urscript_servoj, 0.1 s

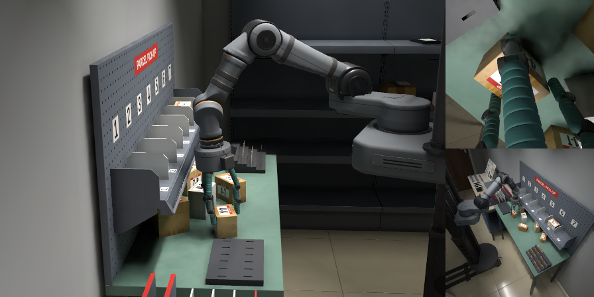R joints 7 -46 56 95 -10 41 -97, 503 218 58, -8 -6 -99, 82 56 -10, 82. Torso joints 828. Camera -175 1602 706, 42 -86 -29, -90 -43 -1
servoj([0.1266, -0.8112, 0.9735, 1.6523, -0.1679, 0.7169, -1.6894])
rq_move(91)
set_torso([0.828])

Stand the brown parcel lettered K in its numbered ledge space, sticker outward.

servoj([0.1278, -0.8027, 0.9120, 1.6706, -0.1785, 0.7672, -1.6456])
rq_move(99)
